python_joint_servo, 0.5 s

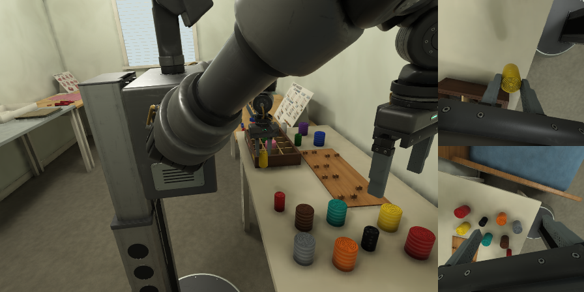R joints 149 46 -130 120 -79 36 -142, 420 -360 343, 0 0 -100, -90 -43 0, 110. L joints 111 27 -117 144 -65 -2 108, 347 205 129, 0 0 -100, -100 6 0, 35. Torso joints 720. Base. Camera 110 -680 571, 6 91 -41, 99 -10 -7
right.servo_j([2.601, 0.811, -2.261, 2.091, -1.373, 0.630, -2.486])
right.gripper.move(0.110)
left.servo_j([1.929, 0.477, -2.043, 2.507, -1.140, -0.043, 1.886])
left.gripper.move(0.035)
torso.move(0.720)
base.move(0.000, 0.000, 0.000)

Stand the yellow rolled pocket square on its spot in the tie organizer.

right.servo_j([2.604, 0.812, -2.262, 2.089, -1.375, 0.632, -2.490])
left.servo_j([2.025, 0.867, -2.173, 2.421, -1.199, 0.010, 1.410])
left.gripper.move(0.031)
torso.move(0.718)
